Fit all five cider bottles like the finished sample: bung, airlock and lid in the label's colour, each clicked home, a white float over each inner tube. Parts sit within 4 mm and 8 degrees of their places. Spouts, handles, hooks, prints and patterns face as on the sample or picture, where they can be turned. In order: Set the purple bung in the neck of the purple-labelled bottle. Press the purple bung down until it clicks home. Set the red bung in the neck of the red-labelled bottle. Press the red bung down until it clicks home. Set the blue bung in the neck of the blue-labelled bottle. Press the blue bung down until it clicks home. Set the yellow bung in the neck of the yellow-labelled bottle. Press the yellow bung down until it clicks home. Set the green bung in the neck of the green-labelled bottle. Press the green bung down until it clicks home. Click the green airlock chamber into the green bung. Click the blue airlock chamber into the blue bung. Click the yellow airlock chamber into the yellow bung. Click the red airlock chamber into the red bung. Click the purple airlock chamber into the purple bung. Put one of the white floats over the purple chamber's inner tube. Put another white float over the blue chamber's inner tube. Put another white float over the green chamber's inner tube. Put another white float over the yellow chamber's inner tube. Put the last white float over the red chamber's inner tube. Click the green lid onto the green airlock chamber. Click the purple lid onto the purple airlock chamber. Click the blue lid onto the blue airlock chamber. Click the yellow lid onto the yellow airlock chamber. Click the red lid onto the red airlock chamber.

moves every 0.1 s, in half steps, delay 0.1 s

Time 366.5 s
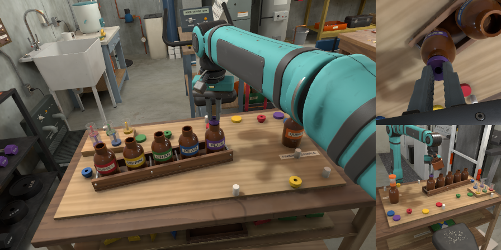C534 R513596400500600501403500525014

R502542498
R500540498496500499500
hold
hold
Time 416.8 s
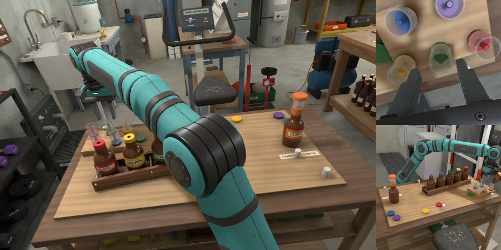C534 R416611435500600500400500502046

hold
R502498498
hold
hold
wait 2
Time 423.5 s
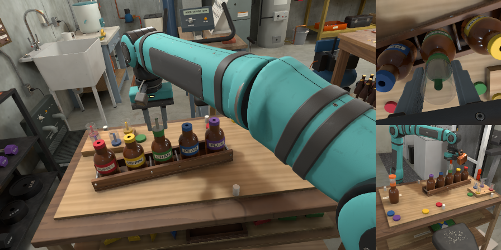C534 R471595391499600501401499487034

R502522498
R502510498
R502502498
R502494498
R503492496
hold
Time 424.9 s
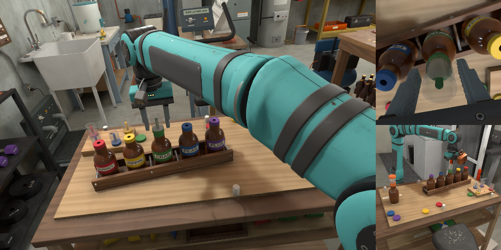C534 R471594391500600500401500487048

R500454498
R502428498
R496414501
R484416510
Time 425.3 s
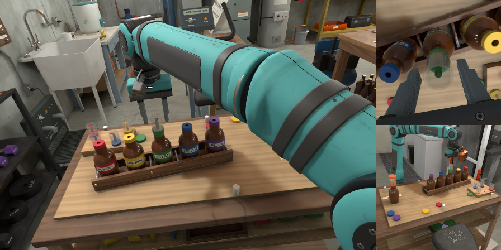C534 R471587391500600500401500487048

R460440522500498500500
R435474538
R413506551500498500497
R399532559500498500500
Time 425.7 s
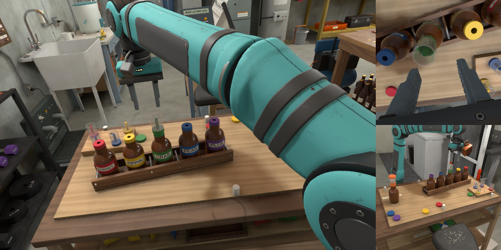C534 R464578395500600500401500486048

R395548562500498500500
R395558560500496500500
R397566560
R399572559
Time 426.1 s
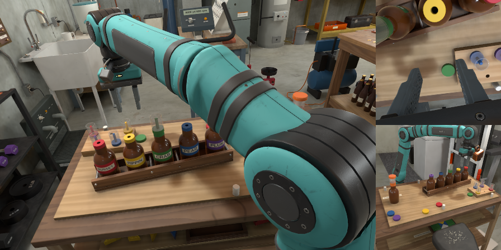C534 R448586405500600500401500485045

R404576557502498500500
R411580552
R424582544502498502500
R440580535500498502500
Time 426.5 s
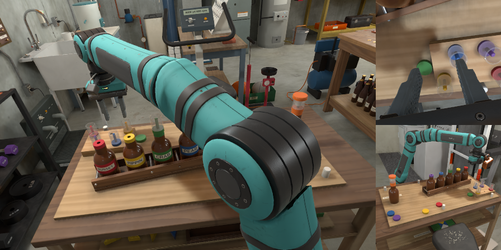C534 R432599414501600500401501484045

R460570522
R478554513
R489536504
hold
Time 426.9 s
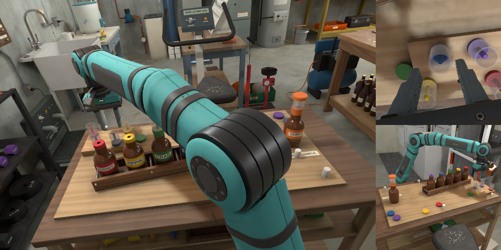C534 R425610418500600499401500483045

hold
R502500498
R502498498
hold
R502500498
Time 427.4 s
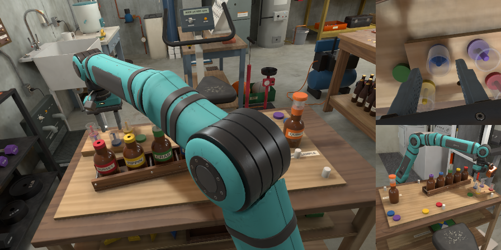C534 R425612419500600500401500483045

R500512498
R500530498
R500546498
R502558498
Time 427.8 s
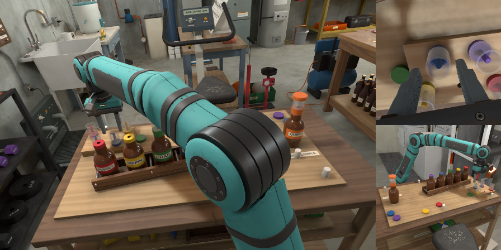C534 R425615419500600500401500483045

R503554496
R503546496
R503530496
R502518498
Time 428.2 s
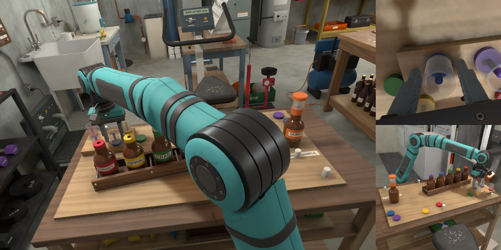C534 R425624419500600500401500483045

hold
hold
R500498498
R500496498502500500460
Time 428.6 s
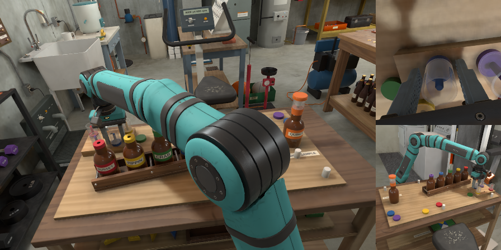C534 R425626419500600500401500483045

R500496498502500500460
R500496498500500500460
R502496498500500500490
R502496498500500500490
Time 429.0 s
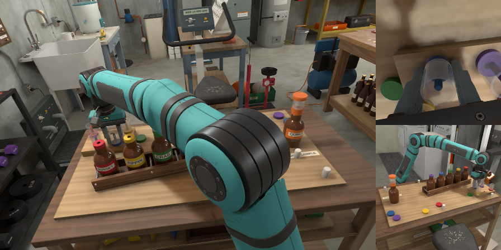C534 R425625419500600500401500483035

R502488498500500500490
R503478496
R501460496
R503444496
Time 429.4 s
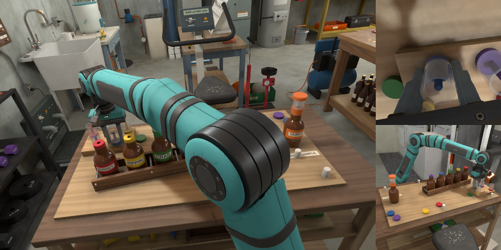C534 R425624419500600500401500483035

R505416497
R509394495500498500500
R522374491
R535364485
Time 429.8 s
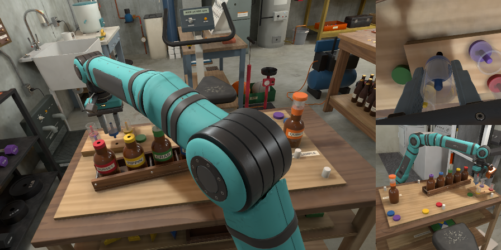C534 R426611418500600500402500483035

R554366480
R571372473
R588386468500498500500
R601400462
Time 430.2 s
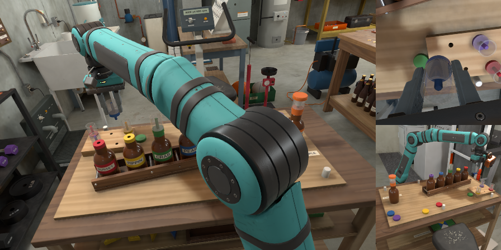C534 R434591416500600500402500482035

R616416458
R625430455
R631444454
R633454453
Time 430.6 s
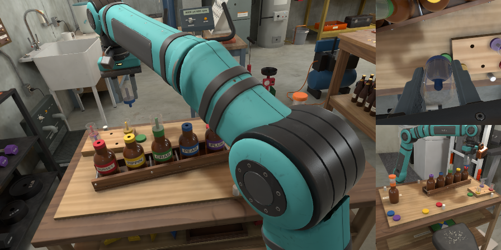C534 R452578410500600500402500481035

R636466451500498498500
R638474449
R638490449
R633506453500498500500
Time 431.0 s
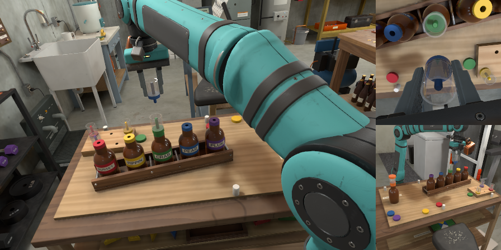C534 R473573402500600500402500481035

R610530459
R584546469
R552550480
R528544488
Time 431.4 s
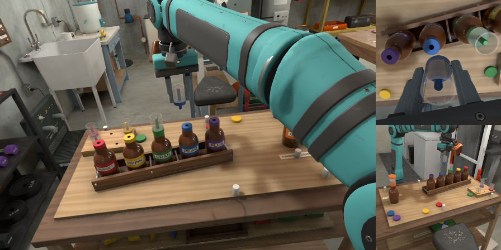C534 R490578396500600500402500480035

R513528494
hold
hold
hold
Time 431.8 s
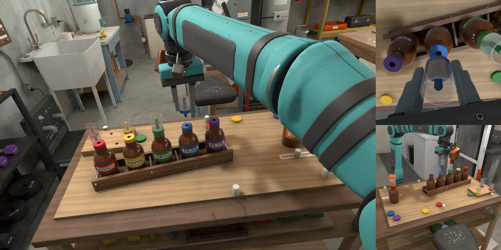C534 R492583396500600500402500480035

hold
R500506498
R500518498
R500532498
R503540496
R503538496
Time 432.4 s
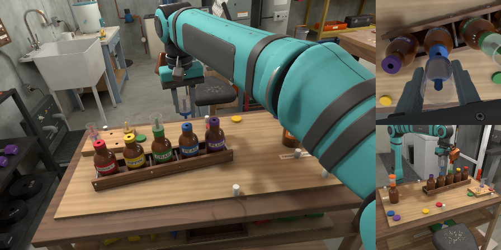C534 R492585396500600500402500480035

R503530496
R503526496
R502526498
R502534498
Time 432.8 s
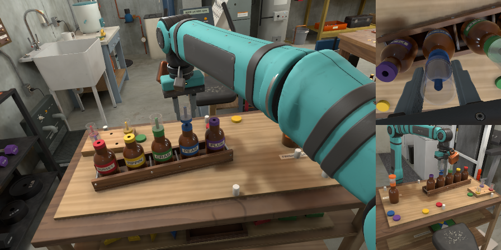C534 R492591395500600500402500480035

R502538498
R500536498
R500534498
R500534498
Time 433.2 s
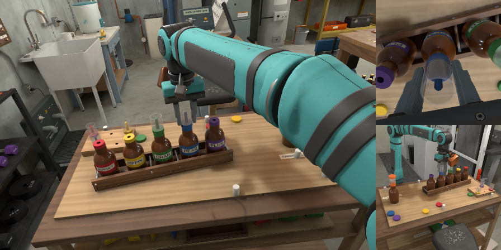C534 R492595395500600500402500480035

hold
R500524498
R502510498
R502502498
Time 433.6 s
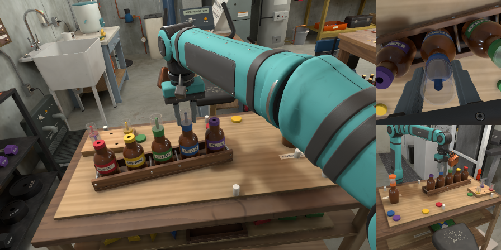C534 R492595396500600500402500480035

R502494498
R502492498
hold
R503492496502500500500
hold
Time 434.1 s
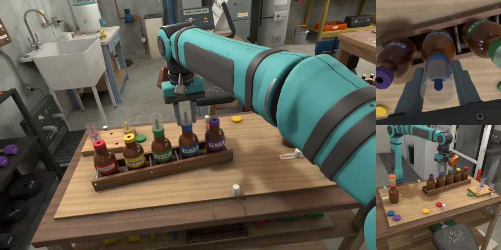C534 R492595396500600499402500480035

hold
hold
R502492498500500500514
hold
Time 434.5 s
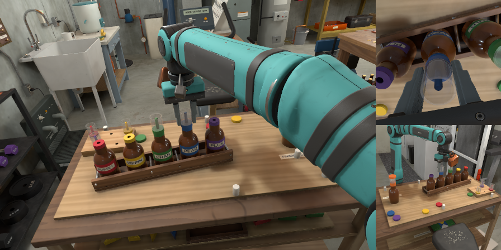C534 R492595396500600500402500480035

hold
hold
R500490498
R501476496
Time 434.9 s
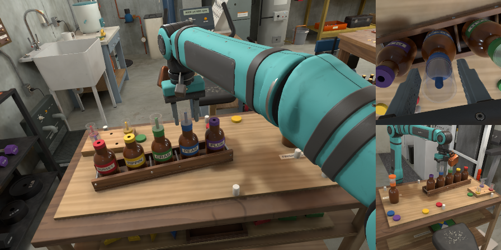C534 R492595396500600500402500480049

R501452496
R502426498
R495414503
R482418513
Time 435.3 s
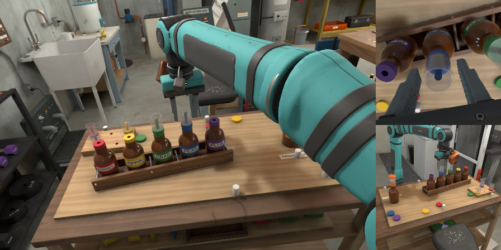C534 R492589395500600500402500480049

R455444529
R428474547
R405504564500500500504
R394526570
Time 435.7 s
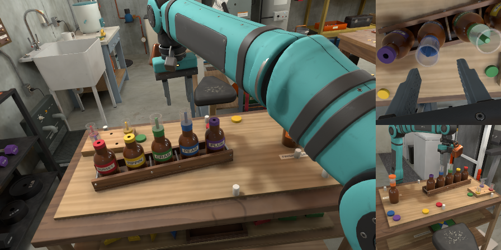C534 R487579399500600500402500480049

R391540574
R391548572
R391554572
R391556572
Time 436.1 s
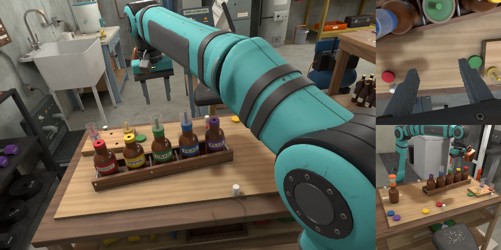C534 R470584411500600500402500480053

R393560572
R395562570
R398566569500498500500
R400568567
